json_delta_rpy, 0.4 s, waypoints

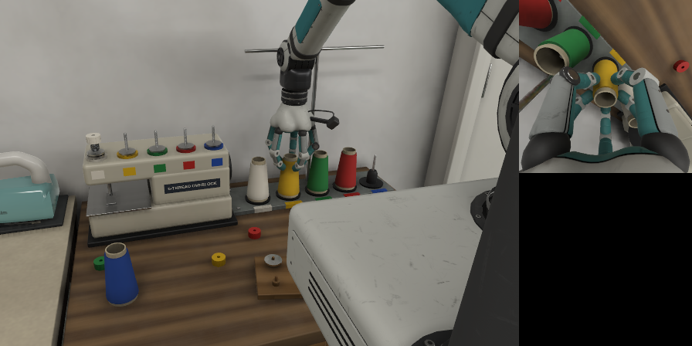R 715 3 105, 0 0 -100, 15 99 0, 38, tips 0 -27 146, 26 -8 146, 15 22 146, -16 22 146, -26 -8 146. Base. Camera -156 340 524, 86 -26 -44, -28 -96 2

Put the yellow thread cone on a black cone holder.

{"arm": {"position": {"x": -0.1, "y": -0.2, "z": 2.6}, "grip": 0.29, "thumb": {"thumb_x": 0.0, "thumb_y": -3.8, "thumb_z": 0.0}, "index": {"index_x": 4.0, "index_y": -2.0, "index_z": 0.0}, "middle": {"middle_x": 3.1, "middle_y": 4.3, "middle_z": 0.1}, "ring": {"ring_x": -3.0, "ring_y": 3.0, "ring_z": 0.0}, "little": {"little_x": -4.0, "little_y": -2.0, "little_z": 0.0}}, "base": {"forward": 0.1, "left": -0.1, "turn_left": 0.0}}
